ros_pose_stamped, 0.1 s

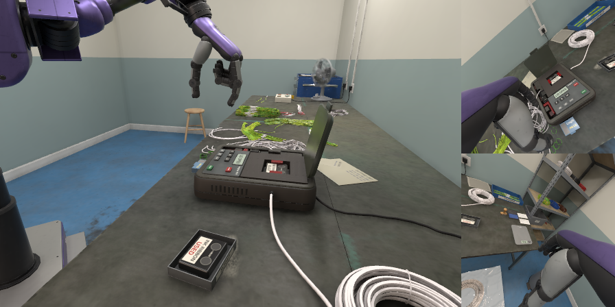R 662 29 307, 0 0 -100, 100 0 0, 168, tips 26 -19 216, 37 182 218, 7 183 219, -22 184 213, -49 181 180. L 439 760 262, -13 -13 -98, -69 -70 18, 65, tips 26 -19 218, 26 -145 220, 11 -76 129, -18 -71 116, -38 -68 104. Camera 1217 329 379, -79 51 -35, 54 84 1
right_pose: {position: {x: 0.6623, y: 0.0288, z: 0.3071}, orientation: {x: 0.707, y: 0.707, z: -0.001, w: 0.001}}
right_gripper: {position: 0.1680}
right_thumb: {thumb_x: 0.0262, thumb_y: -0.0185, thumb_z: 0.2162}
right_index: {index_x: 0.0369, index_y: 0.1823, index_z: 0.2183}
right_middle: {middle_x: 0.0069, middle_y: 0.1831, middle_z: 0.2193}
right_ring: {ring_x: -0.0219, ring_y: 0.1838, ring_z: 0.2128}
right_little: {little_x: -0.0491, little_y: 0.1807, little_z: 0.1800}
left_pose: {position: {x: 0.4392, y: 0.7599, z: 0.2624}, orientation: {x: 0.920, y: -0.380, z: -0.036, w: 0.084}}
left_gripper: {position: 0.0654}
left_thumb: {thumb_x: 0.0265, thumb_y: -0.0188, thumb_z: 0.2179}
left_index: {index_x: 0.0260, index_y: -0.1451, index_z: 0.2196}
left_middle: {middle_x: 0.0113, middle_y: -0.0758, middle_z: 0.1294}
left_ring: {ring_x: -0.0175, ring_y: -0.0706, ring_z: 0.1156}
left_little: {little_x: -0.0376, little_y: -0.0678, little_z: 0.1043}

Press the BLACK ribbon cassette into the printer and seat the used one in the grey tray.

right_pose: {position: {x: 0.6623, y: 0.0290, z: 0.3072}, orientation: {x: 0.707, y: 0.707, z: 0.000, w: 0.001}}
left_pose: {position: {x: 0.4395, y: 0.7593, z: 0.2642}, orientation: {x: 0.920, y: -0.381, z: -0.036, w: 0.087}}
left_gripper: {position: 0.0656}
left_thumb: {thumb_x: 0.0265, thumb_y: -0.0186, thumb_z: 0.2179}
left_index: {index_x: 0.0260, index_y: -0.1455, index_z: 0.2195}
left_middle: {middle_x: 0.0113, middle_y: -0.0757, middle_z: 0.1290}
left_ring: {ring_x: -0.0176, ring_y: -0.0706, ring_z: 0.1156}
left_little: {little_x: -0.0372, little_y: -0.0679, little_z: 0.1044}
